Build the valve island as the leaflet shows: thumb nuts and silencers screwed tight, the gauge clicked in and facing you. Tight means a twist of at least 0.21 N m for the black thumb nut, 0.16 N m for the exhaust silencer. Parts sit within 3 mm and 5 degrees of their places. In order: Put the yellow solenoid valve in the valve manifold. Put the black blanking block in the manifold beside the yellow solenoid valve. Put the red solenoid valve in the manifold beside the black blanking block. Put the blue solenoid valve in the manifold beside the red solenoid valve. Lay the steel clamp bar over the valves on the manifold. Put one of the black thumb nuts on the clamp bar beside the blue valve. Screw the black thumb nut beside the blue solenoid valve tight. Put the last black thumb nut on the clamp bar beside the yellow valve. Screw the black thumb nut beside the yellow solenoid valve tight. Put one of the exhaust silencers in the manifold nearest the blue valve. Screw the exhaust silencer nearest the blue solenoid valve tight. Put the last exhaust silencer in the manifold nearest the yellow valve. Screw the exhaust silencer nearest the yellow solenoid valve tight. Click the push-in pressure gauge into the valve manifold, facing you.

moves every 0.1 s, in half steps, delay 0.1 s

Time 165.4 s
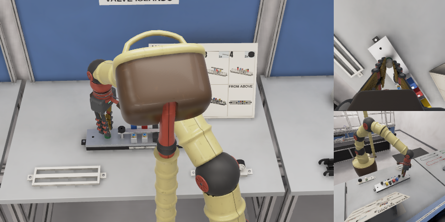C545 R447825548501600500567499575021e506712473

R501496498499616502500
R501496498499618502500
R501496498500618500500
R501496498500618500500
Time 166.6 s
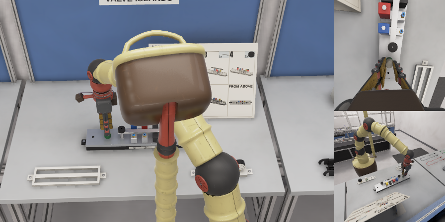C545 R447825548500600500512500401021e506712473

hold
hold
hold
hold
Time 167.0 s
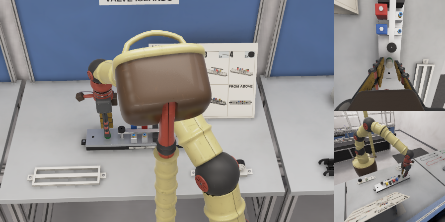C545 R447825548500600499511499401029e506712473

hold
hold
hold
R501496498502454501500
R501496498502408501500
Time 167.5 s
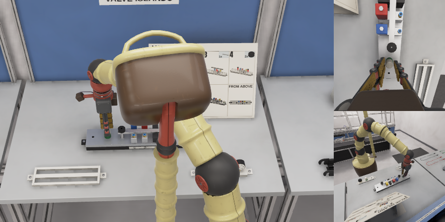C545 R447825548500600500522500402028e506712473

R503496497500384500500
R503496497500384500500
R501496498500384500500
R501496498500384500500
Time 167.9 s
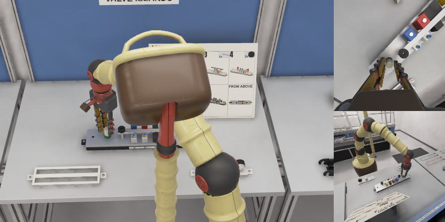C545 R447825548500600500587500450028e506712473

R501496498500382500500
R503496497502382501500
R504496498502384501500
R504496498500384500500
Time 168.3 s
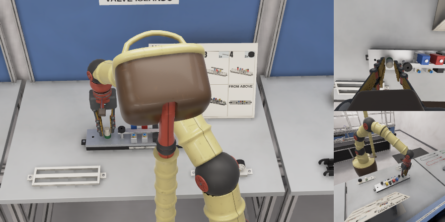C545 R447825548500600500595500531028e506712473

R503496500500384500500
R501498498500382500500
R501496498500382500500
R503496497500384500500
